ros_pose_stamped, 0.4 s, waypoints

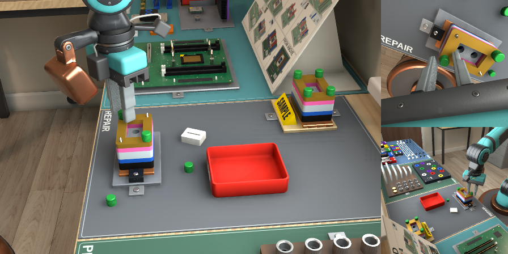R 479 291 81, 0 0 -100, 88 -47 0, 27. Camera 851 -328 506, -31 78 -55, 94 35 -3
pose: {position: {x: 0.4793, y: 0.2909, z: 0.0806}, orientation: {x: 0.857, y: 0.516, z: 0.000, w: 0.002}}
gripper: {position: 0.0265}

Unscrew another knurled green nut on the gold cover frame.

pose: {position: {x: 0.4793, y: 0.2910, z: 0.0808}, orientation: {x: 0.702, y: 0.712, z: 0.000, w: 0.002}}
gripper: {position: 0.0000}
